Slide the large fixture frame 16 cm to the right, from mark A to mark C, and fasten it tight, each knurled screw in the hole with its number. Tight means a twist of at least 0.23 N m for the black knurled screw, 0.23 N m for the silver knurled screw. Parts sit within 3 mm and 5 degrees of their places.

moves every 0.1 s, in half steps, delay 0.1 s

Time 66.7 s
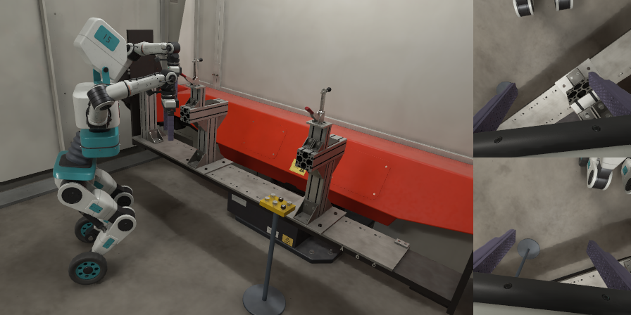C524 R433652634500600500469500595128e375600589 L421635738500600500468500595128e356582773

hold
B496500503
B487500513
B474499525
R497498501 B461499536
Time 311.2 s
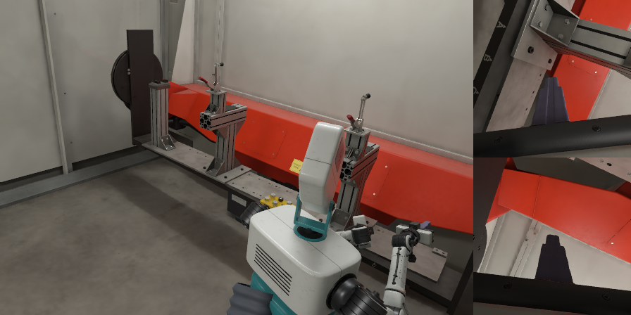C524 R723709566573514566432526569000e644731459 L661727583536544582472421554000e578734555

R510580486479510542500 L518524529453468481500
R504574480477510541500 L522532517453474483500
R497568476477510541500 L525536506452480487500
R489564469477508541500 L526538496451484489500
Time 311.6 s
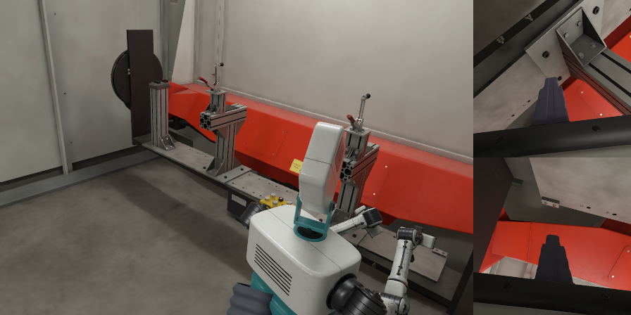C524 R726727563568547556431515571000e646724465 L665732590523568569445450567000e588728549

R483558466477506539500 L528540484453486490500
R476552463476506538500 L530542472452490492500
R467544458476506538500 L530540463454494492500
R459532456476504538500 L524530463463496493500
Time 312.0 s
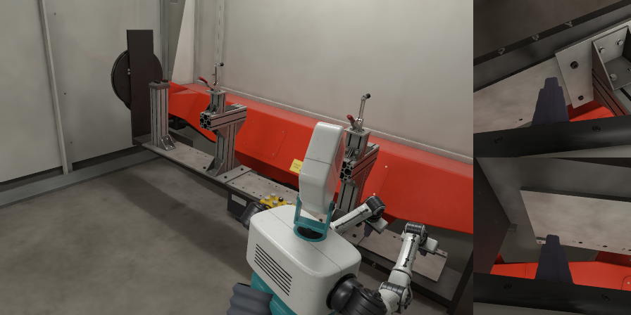C524 R722740556552574542432507573000e648716469 L672742586522588542435482574000e594722545

R457526455476504538500 L518518470475498494500
R461516465480502531500 L509510484487500496500
R468508473487500523500 L504504495496500499500
R481502486494500513500 L500500500
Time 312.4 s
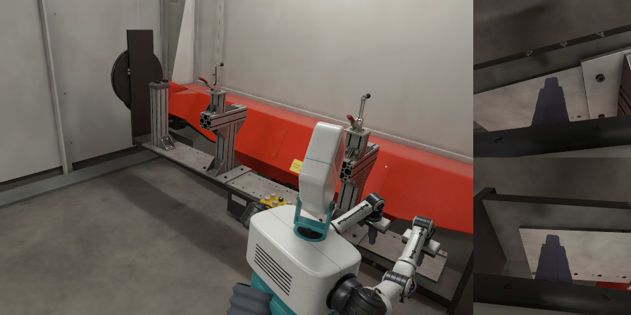C524 R713746547530592526433501574000e650708472 L676746580526594523433500574000e596720544

hold
hold
hold
B503500500
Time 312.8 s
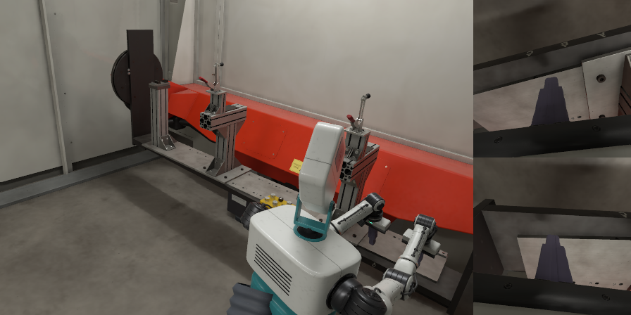C524 R710746545525594524433499574000e650707472 L676746580525594523433500574000e596720544

B511500502
B523500505
B535500508
B545500509
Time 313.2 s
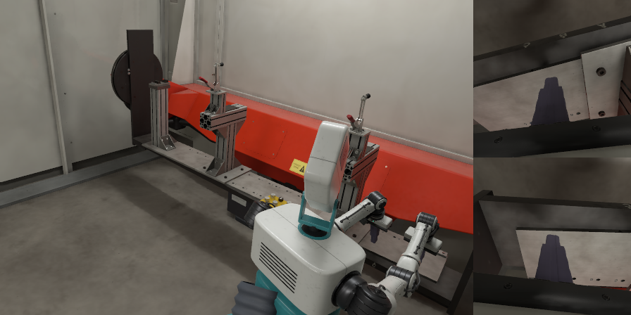C524 R715746550525594524432500573000e654707476 L680746585525594524432500573000e600720547

B553501511
B559501512
B562501513
B563501513
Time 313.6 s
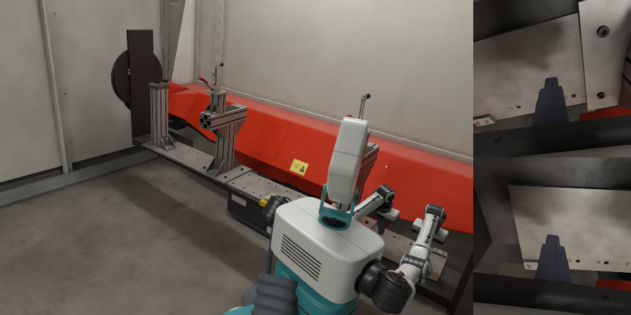C524 R732746570524594525429500571000e672707492 L696746603524594524429500571000e616720561

B561501512
B556500511
B550500510
B542500509
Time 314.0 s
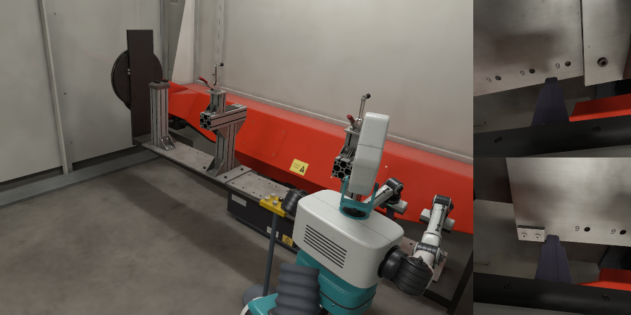C524 R750746591523594525427500568000e694706512 L713746623523594525427500568000e635720579

B531500507
B520500504
hold
hold
